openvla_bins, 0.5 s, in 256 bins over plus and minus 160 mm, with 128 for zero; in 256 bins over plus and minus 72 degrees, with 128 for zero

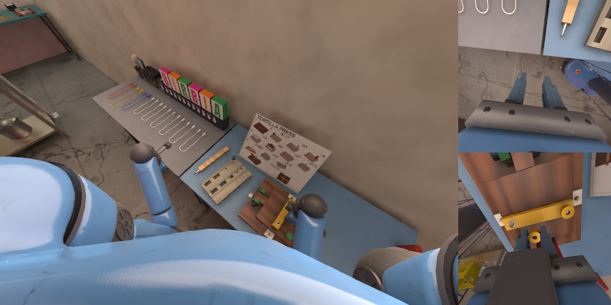R 269 285 675, 2 52 85, 71 -61 36, 25. L -322 77 748, -8 33 94, 69 70 -19, 34. Base. Camera 870, 0 -54 -84

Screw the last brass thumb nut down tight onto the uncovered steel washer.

90 140 129 127 124 122 0 128 128 128 128 128 128 93 128 128 128
